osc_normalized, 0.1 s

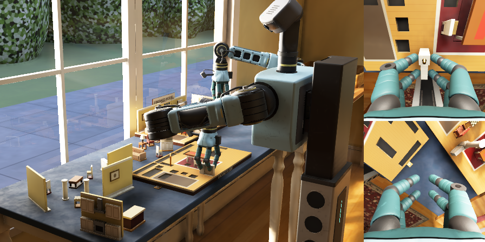R 482 -359 201, 0 0 -100, 73 -69 0, 16, tips 19 -17 131, 19 16 131, -19 16 131, -19 -17 131. L 323 23 40, 1 0 -100, 0 -100 0, 22, tips 19 19 131, 19 -19 131, -19 -16 131, -19 16 130. Base. Camera -484 1483 671, 51 -81 -27, -84 -54 1

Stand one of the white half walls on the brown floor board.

[0.000, 0.000, 0.000, 0.000, 0.000, 0.000, 0.70, 0.000, 0.000, 0.000, 0.000, 0.000, 0.000, 0.000, 0.000, 0.000, 0.000, 0.000, 0.000, 0.000, 0.000, 0.000, 0.000, 0.000, 0.000, 0.57, 0.000, 0.000, 0.000, 0.000, 0.000, 0.000, 0.000, -0.009, 0.000, 0.000, 0.009, 0.000, 0.000, 0.000, 0.000]
